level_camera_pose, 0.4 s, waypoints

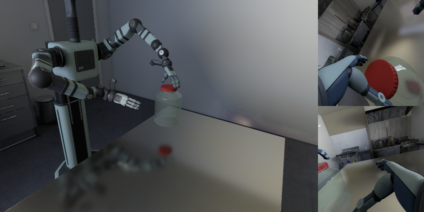R -114 415 988, 78 45 45, 55 -12 -83, 81, tips 13 -31 89, 18 110 89, 3 110 91, -11 111 88. L 75 359 1135, -1 100 0, -57 -1 83, 81, tips 14 26 94, 17 -104 96, 3 -105 95, -11 -105 93. Camera 1410, 1 40 92, 100 -3 0
R471604497578545545555488417081t500500500i500500500m500500500r500500500 L519590534499600500443499583081t500500500i500500500m500500500r500500500

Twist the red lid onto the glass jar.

R484607517592505540540498408081m500499500 L519590534499600500401499515081t499501499i500497498m500499499r500498498
